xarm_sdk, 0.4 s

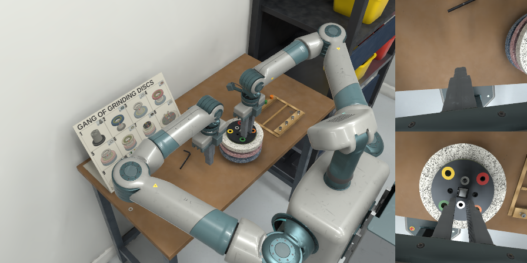R 479 -230 124, 1 0 -100, -6 -100 0, 22. L 489 -11 148, 0 0 -100, 0 -100 0, 0. Base. Camera -75 694 1275, 45 -51 -73, -77 -64 -2
right.set_servo_cartesian([478.8, -229.5, 124.0, 180.0, -0.4, -3.5])
right.set_gripper_position(145)
left.set_servo_cartesian([489.4, -10.8, 147.6, 179.9, 0.0, -0.2])
left.set_gripper_position(0)
base.move(0.0, 0.0, 0.0)

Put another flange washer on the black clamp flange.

right.set_servo_cartesian([478.3, -228.8, 135.0, 179.9, -0.5, -3.6])
left.set_servo_cartesian([489.5, -10.7, 147.6, 179.9, 0.0, -0.2])
base.move(0.1, 0.0, 0.0)
